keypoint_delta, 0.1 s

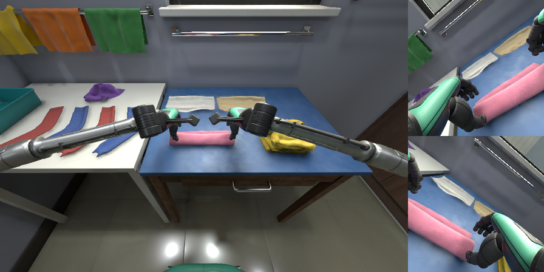R 101 384 398, -7 98 21, 0 -21 98, 48, tips 15 15 124, 21 78 126, 4 78 125, -12 78 122, -28 81 109. L -101 385 394, 7 98 21, 1 21 -98, 48, tips 15 -15 124, 21 -78 125, 4 -78 126, -12 -78 122, -28 -80 109. Base. Head 0 33. Camera 1205, 0 72 69, 100 0 0

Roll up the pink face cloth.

R499505496500502496500500505t500500501i500500500m500500500l500499500 L499505496t500501500i500500500m500500500r500500500l500500500 B500500500
